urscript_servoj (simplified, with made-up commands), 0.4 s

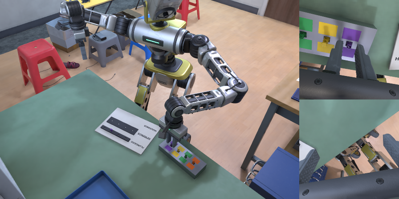R joints 124 66 -89 118 -62 111 -80, 326 -271 257, 0 0 -100, -68 -74 0, 110. L joints 74 54 -71 94 -99 97 21, 472 290 55, 0 0 -100, -29 -96 0, 22. Torso joints 304. Base. Camera 1056 518 879, -64 -36 -68, -49 87 -1
right: servoj([2.1623, 1.1468, -1.5615, 2.0554, -1.0795, 1.9291, -1.3981])
right: rq_move(0)
left: servoj([1.2974, 0.9437, -1.2398, 1.6480, -1.7239, 1.6882, 0.3752])
left: rq_move(205)
set_torso([0.304])
set_base([0.000, 0.000, 0.0000])

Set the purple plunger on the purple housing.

left: servoj([1.3143, 0.9371, -1.2326, 1.6451, -1.7147, 1.7089, 0.3783])
set_base([0.000, 0.000, -0.0002])
